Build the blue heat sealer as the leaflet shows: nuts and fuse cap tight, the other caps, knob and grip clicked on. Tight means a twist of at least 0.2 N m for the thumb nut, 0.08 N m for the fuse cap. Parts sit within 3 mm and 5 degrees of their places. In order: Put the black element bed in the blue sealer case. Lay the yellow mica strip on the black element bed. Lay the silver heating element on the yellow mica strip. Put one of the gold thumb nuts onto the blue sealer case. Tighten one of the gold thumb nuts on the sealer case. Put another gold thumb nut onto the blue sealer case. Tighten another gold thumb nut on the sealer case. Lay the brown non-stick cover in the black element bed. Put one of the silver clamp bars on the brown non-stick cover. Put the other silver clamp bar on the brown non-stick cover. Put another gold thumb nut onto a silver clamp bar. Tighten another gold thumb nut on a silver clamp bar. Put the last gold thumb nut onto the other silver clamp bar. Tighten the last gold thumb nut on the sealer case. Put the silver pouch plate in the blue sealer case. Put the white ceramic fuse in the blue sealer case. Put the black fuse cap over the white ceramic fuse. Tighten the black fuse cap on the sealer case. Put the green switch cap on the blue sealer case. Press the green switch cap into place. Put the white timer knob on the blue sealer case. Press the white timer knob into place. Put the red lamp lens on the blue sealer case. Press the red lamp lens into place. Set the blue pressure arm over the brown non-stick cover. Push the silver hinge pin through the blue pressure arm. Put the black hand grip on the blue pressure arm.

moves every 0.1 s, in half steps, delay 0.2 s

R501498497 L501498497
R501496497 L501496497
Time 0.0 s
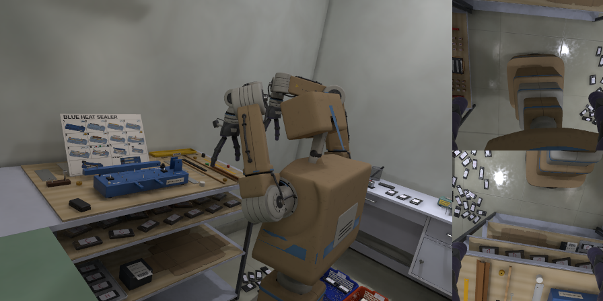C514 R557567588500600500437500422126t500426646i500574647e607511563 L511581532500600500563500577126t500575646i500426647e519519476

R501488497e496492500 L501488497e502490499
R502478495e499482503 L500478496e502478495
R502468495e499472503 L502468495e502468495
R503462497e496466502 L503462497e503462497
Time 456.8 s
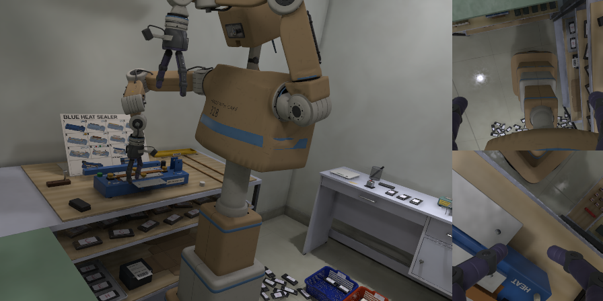C514 R422621554500600500483500401042t500470646i500529647e410526599 L463516467500600500443500582126t500575646i500426647e530449465

B456502460
B449502453
B451502454
B457502460
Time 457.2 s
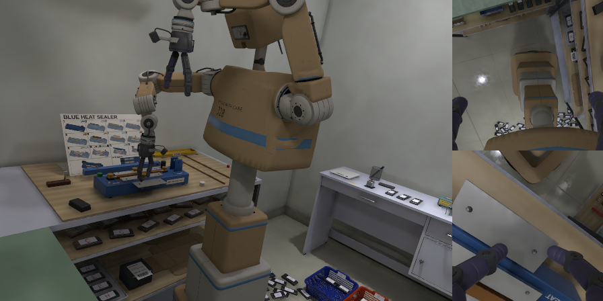C514 R437620572500600500474500404042t500470646i500529647e433526621 L470516481500600500450500587126t500575646i500426647e539448474

B472501473
B485500486
B487497488
B475494477
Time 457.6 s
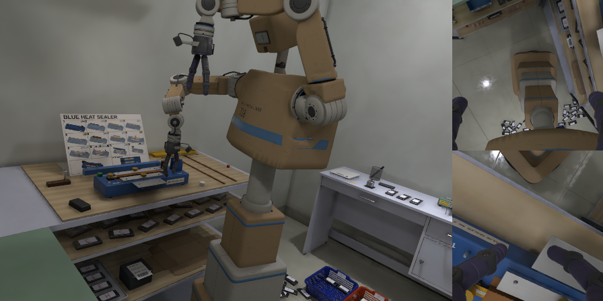C514 R456620588500600500464500407042t500470646i500529647e451526634 L480516495500600500459500591126t500575646i500426647e543449480

B462492464
B452490455
B451490453
B455491457
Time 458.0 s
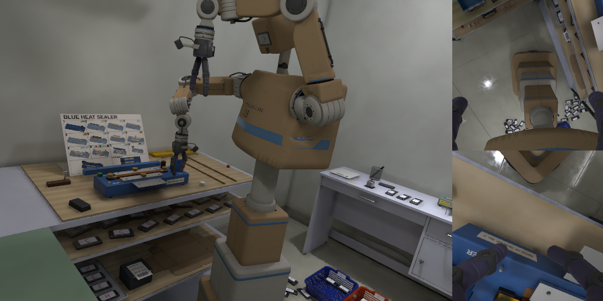C514 R468621603500600500457501410042t500470646i500529647e474526653 L484516508500600500467500594126t500575646i500426647e551448489

B467493468
B481496482
hold
hold
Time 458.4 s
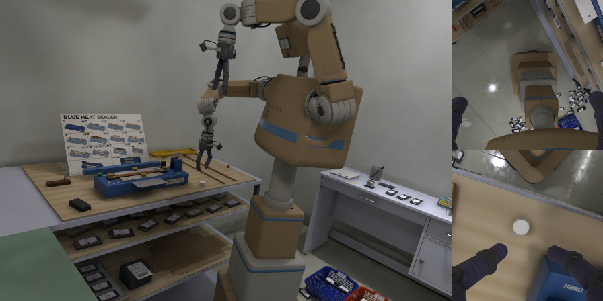C514 R491620622500600500447500415042t500470646i500529647e496526667 L497516526500600500478500597126t500575646i500426647e557449498

hold
hold
hold
hold
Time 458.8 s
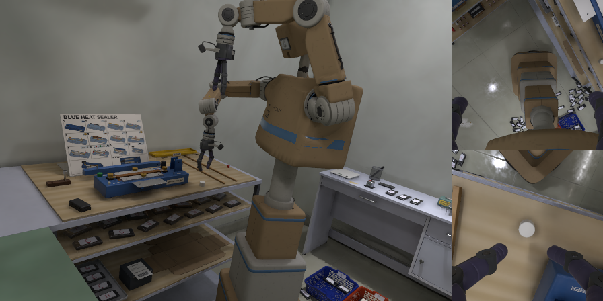C514 R491621621500600500447500415042t500470646i500529647e497526668 L495516525500600500478500598126t500575646i500426647e557449498

hold
hold
hold
hold
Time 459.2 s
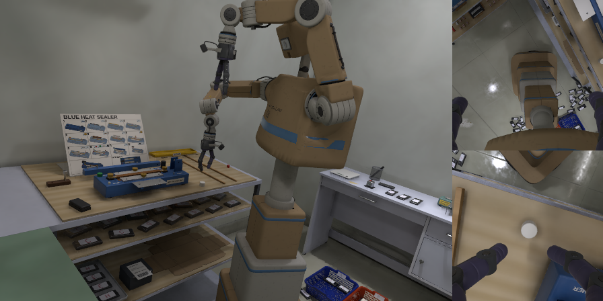C514 R491621622500600500447500415042t500470646i500529647e496526668 L496516526500600500478500598126t500575646i500426647e557449498

R502518499
R502544499
R501564497
R499568498
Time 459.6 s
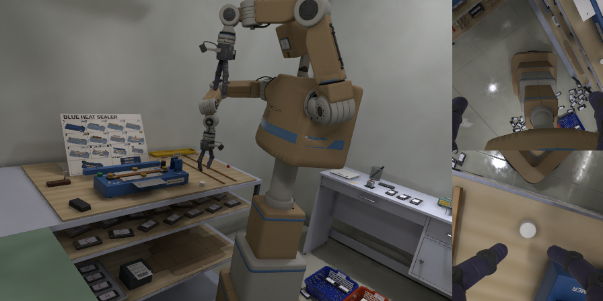C514 R491624622500600500447500415042t500470646i500529647e496529667 L496516526500600500478500598126t500575646i500426647e557449498

R502560499
R502542499499498503500
R502524499
R504512498
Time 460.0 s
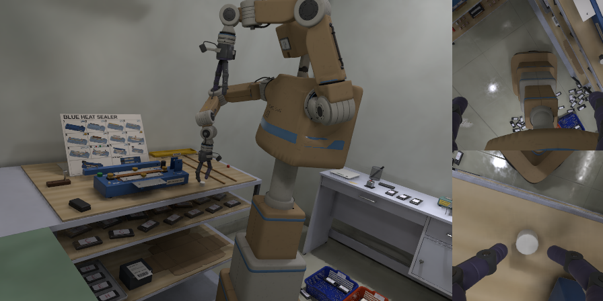C514 R491637622501600501447501415042t500470646i500529647e497536664 L496516526500600500478500598126t500575646i500426647e557449498

hold
hold
hold
hold
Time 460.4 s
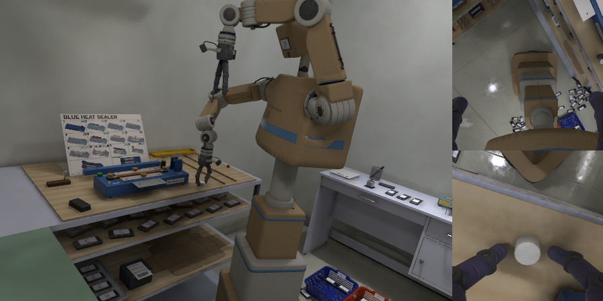C514 R491640622500600500447500415042t500470646i500529647e497537664 L496516526500600500478500598126t500575646i500426647e557449498

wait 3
Rt500505500i500495500
hold
R502498499t500505500i500495500
Rt500505500i500495500
Rt500505500i500495500
